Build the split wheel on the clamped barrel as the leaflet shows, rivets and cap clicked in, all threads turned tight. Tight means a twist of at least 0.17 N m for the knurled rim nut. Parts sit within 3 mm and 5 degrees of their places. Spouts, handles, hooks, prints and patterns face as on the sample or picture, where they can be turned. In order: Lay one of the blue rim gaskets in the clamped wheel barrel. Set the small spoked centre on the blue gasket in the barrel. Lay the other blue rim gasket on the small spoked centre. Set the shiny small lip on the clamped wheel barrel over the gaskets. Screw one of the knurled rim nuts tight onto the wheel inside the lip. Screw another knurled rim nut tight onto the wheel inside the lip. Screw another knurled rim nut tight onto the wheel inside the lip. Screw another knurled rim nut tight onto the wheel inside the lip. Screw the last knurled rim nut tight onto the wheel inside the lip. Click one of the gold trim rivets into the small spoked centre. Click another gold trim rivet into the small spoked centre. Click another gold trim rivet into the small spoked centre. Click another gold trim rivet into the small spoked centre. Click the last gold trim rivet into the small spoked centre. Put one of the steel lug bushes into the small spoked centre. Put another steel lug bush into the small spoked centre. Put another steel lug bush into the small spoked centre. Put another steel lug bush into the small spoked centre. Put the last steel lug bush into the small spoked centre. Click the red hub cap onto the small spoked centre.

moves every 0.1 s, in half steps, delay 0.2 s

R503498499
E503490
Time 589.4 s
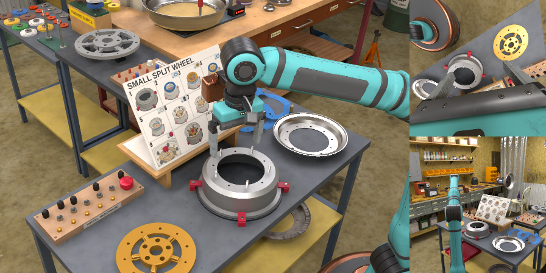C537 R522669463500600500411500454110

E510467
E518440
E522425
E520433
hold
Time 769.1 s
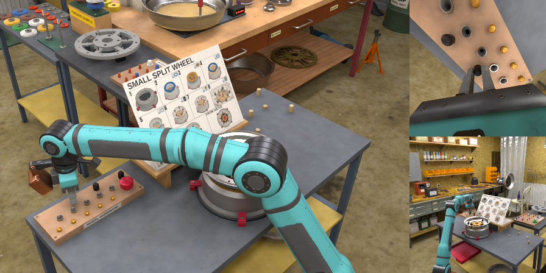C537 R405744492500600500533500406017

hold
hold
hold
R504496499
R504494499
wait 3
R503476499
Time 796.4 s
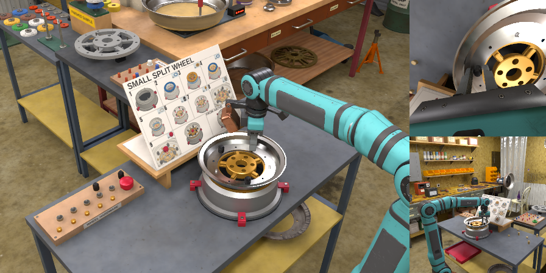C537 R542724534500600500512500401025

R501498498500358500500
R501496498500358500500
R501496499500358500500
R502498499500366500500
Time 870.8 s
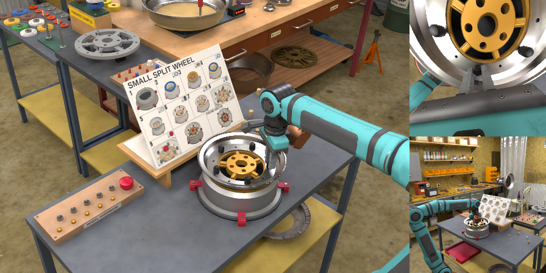C537 R554723511500600500493500600018

R500500498500602500500
R499500498500558500500
hold
hold
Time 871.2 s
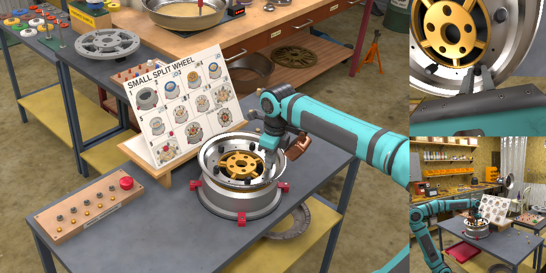C537 R554723511500600500561500579018

hold
hold
R500498497500500500500
hold
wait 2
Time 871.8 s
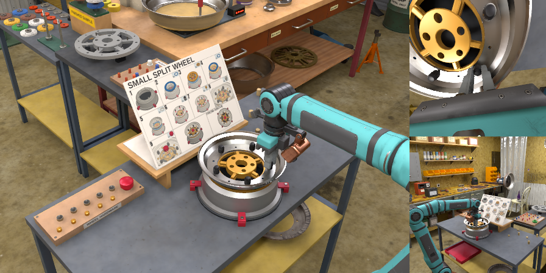C537 R554723511500600500565500576018

R500498497500500500500
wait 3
R500498497500458500510
R500498497500418500507
R502500499500382500500
R500500500500364500500
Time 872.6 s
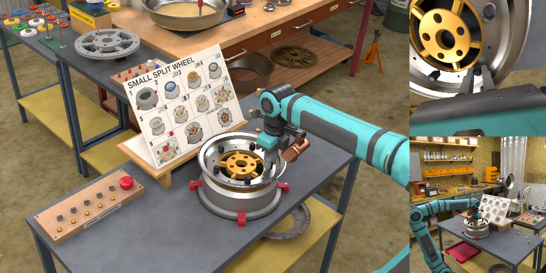C537 R554723511500600500564500577027

R500498500500356500500
R500498498500352500500
R502498498500350500500
R502498498500350500500
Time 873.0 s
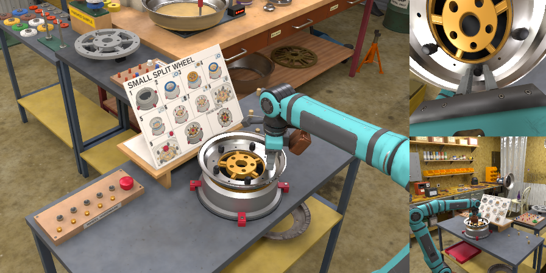C537 R554724511500600500488500599025

R503498499502350501500
R501498498502350501500
R500498497501350502500
R501498497500350500500
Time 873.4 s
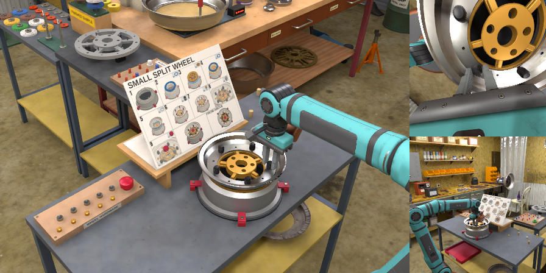C537 R554724511500600500418500558025

R501498497500350500500
R502498500500350500500
R502498498500350500500
R501498498500350500500
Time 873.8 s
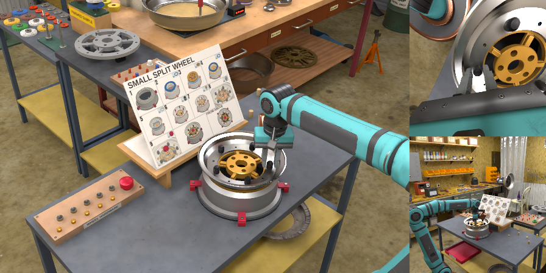C537 R554724511500600500402500478025

R501498498500350500500
R501498499500350500500
R502498499500350500500
R502498499500350500500
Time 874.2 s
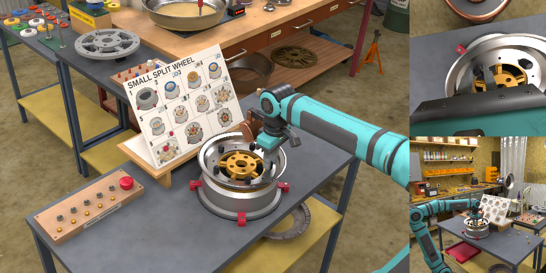C537 R554724511500600500442500418025

R500498498500350500500
R500498498500352500500
R500498498500352500500
R501498498500350500500
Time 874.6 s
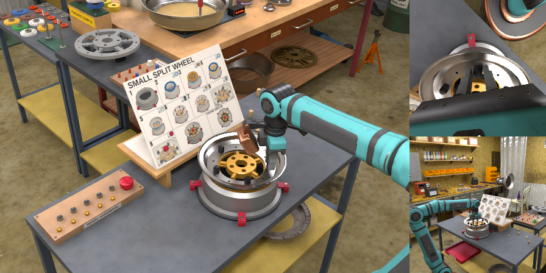C537 R554723511500600500532500405025

R501498498500350500500
R501498499499350499500
R502498499499350498500
R500498500499350498500
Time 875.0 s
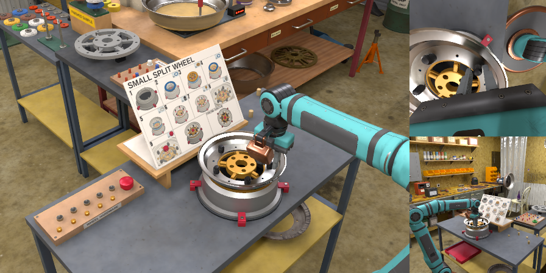C537 R554723511500600501592501460025

R500498500500378500500
R500498498500424500500
hold
hold
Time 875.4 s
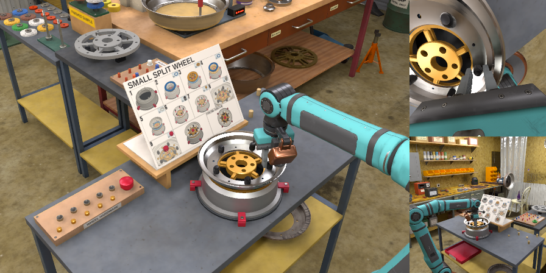C537 R554723511500600500593500535025

hold
R501498498500500500486
hold
hold
